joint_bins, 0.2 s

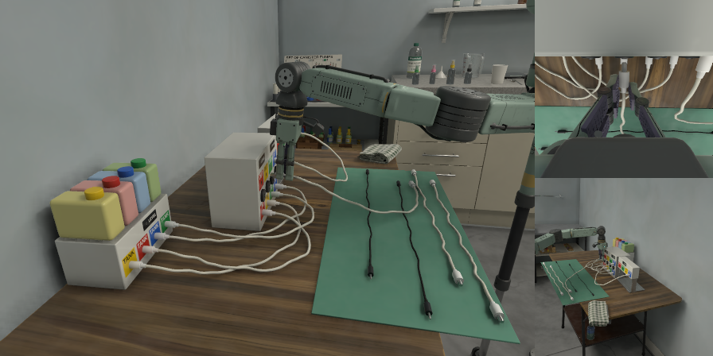R joints -28 96 82 70 -91 -94 -25, 865 -93 886, 10 -4 -99, -31 -95 1, 14. Torso joints 611. Base. Camera 988 793 1229, -8 -92 -37, -99 10 -4

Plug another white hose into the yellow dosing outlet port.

136 129 129 115 128 124 130 1 128 128 128 128
